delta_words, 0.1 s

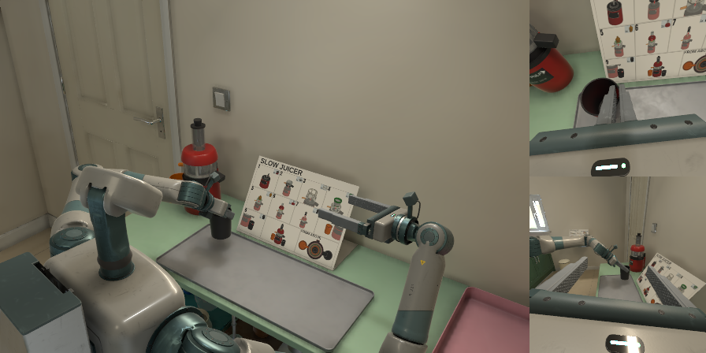R 195 652 1090, -75 7 66, 67 14 73, 128. L -120 911 1465, 39 67 63, 85 1 -53, 8. Camera 1057, 0 46 89, 100 -1 0

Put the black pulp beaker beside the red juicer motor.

R right 0 tipaway 0 L left 17 down 6 away 64 tipaway 1 ccw 5 close 8
